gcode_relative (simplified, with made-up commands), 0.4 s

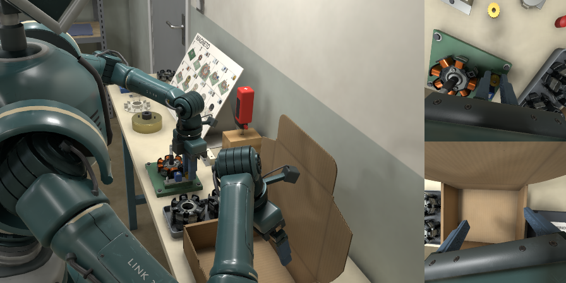R 417 -178 149, 36 10 -93, 26 -97 0, 110. L 391 231 46, 1 0 -100, 20 -98 0, 19. Base. Camera 95 -741 720, 30 82 -49, 94 -33 3

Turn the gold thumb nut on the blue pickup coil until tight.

T2 G91 G1 X-1.3 Y-3.9 Z-0.1 A0.3 B0.4 C-48.8 S15.1
